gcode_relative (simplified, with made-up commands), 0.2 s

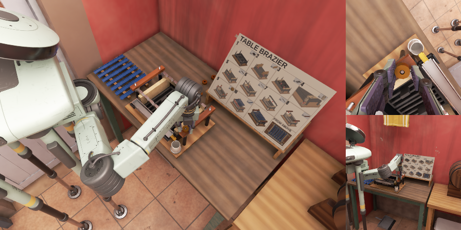R 549 -215 166, 0 0 -100, -92 38 0, 30. Base. Camera 281 -622 1022, 25 48 -84, 89 -46 0

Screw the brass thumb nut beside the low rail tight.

G91 G1 X0.4 Y0.0 Z-0.2 A0.0 B0.0 C0.0 S36.1
